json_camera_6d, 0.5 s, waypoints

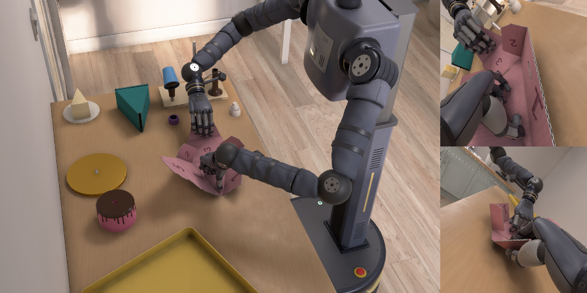R -40 -47 1970, 11 96 24, 21 22 -95, 0, tips 17 41 124, 21 54 124, 4 55 125, -12 55 122, -28 58 110. L -15 105 1866, -13 76 64, 24 65 -72, 30, tips 15 -16 107, 16 -78 108, 6 -44 74, -10 -40 66, -21 -39 59. Base. Camera 2167, 0 -75 -66
{"right": {"position": [-0.040, -0.047, 1.970], "rotation": [0.972, -0.159, 0.176, 0.208, 0.218, -0.954], "gripper": 0.000, "thumb": [0.017, 0.041, 0.124], "index": [0.021, 0.054, 0.124], "middle": [0.004, 0.055, 0.125], "ring": [-0.012, 0.055, 0.122], "little": [-0.028, 0.058, 0.110]}, "left": {"position": [-0.015, 0.105, 1.866], "rotation": [0.962, -0.063, 0.267, 0.243, 0.646, -0.724], "gripper": 0.030, "thumb": [0.015, -0.016, 0.107], "index": [0.016, -0.078, 0.108], "middle": [0.006, -0.044, 0.074], "ring": [-0.010, -0.040, 0.066], "little": [-0.021, -0.039, 0.059]}, "base": [0.000, 0.000, 0.000]}

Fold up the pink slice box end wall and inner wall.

{"right": {"position": [-0.041, -0.052, 1.961], "rotation": [0.972, -0.159, 0.174, 0.206, 0.218, -0.954], "gripper": 0.000, "thumb": [0.014, 0.055, 0.117], "index": [0.020, 0.039, 0.117], "middle": [0.004, 0.050, 0.123], "ring": [-0.013, 0.054, 0.121], "little": [-0.028, 0.057, 0.110]}, "left": {"position": [-0.014, 0.113, 1.872], "rotation": [0.963, -0.068, 0.262, 0.245, 0.630, -0.737], "gripper": 0.035, "thumb": [0.015, -0.016, 0.107], "index": [0.014, -0.087, 0.112], "middle": [0.006, -0.044, 0.074], "ring": [-0.010, -0.040, 0.066], "little": [-0.021, -0.039, 0.060]}, "base": [0.000, 0.000, 0.000]}
